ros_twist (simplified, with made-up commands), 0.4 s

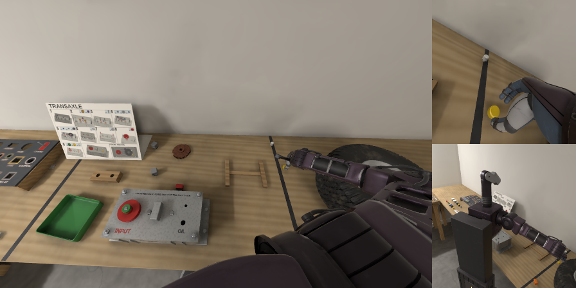R 365 -501 44, 0 0 -100, 62 -79 0, 36, tips 13 15 104, 20 64 106, 5 64 105, -9 33 56, -18 33 50. Base. Head -20 50. Camera 122 -30 669, 60 -22 -77, -34 -94 0

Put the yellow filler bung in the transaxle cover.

twist: {linear: {x: 0.002, y: -0.001, z: -0.045}, angular: {x: 0.00, y: 0.00, z: 0.00}}
gripper: {position: 0.037}
thumb: {thumb_x: 0.000, thumb_y: 0.000, thumb_z: 0.000}
index: {index_x: 0.000, index_y: 0.000, index_z: 0.000}
middle: {middle_x: 0.000, middle_y: 0.000, middle_z: 0.000}
ring: {ring_x: 0.000, ring_y: 0.000, ring_z: 0.000}
little: {little_x: 0.000, little_y: 0.000, little_z: 0.000}
cmd_vel: {linear: {x: 0.000, y: 0.000}, angular: {z: 0.000}}
head: {pan: 0.00, tilt: 0.00}
